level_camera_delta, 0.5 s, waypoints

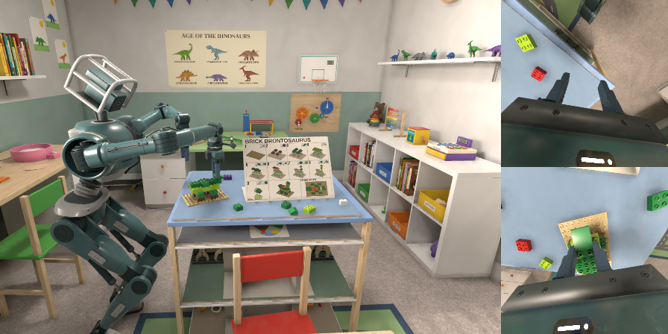R -160 463 1327, 0 100 1, 43 1 -90, 30. L -355 453 1575, -1 100 0, -51 0 86, 54. Base. Camera 584, 0 31 95, 100 0 0

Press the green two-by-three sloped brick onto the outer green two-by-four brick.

R500506501500500500470 L500500500 B500500500
